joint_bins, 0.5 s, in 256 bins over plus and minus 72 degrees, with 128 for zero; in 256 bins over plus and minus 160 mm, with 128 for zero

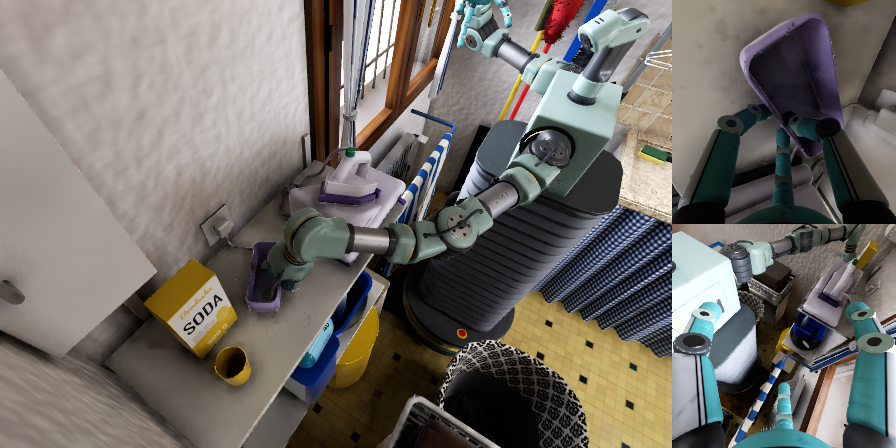R joints 92 22 -25 95 -94 122 -128, 351 -42 342, -32 79 -53, 95 22 -24, 142, tips 0 -82 147, 71 41 147, -71 41 147. L joints 96 76 -74 40 -126 103 -34, 444 762 42, 39 3 -92, 74 58 34, 19, tips 0 5 146, 19 -13 151, -20 -13 151. Torso joints 439. Camera 133 1030 739, 32 -53 -79, -84 -54 2

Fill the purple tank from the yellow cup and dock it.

128 128 128 128 128 128 128 255 128 128 128 128 128 128 128 128 128 131 127 127 127 125 131 127 6 128 128 128 130 128 129 125 128 129 128
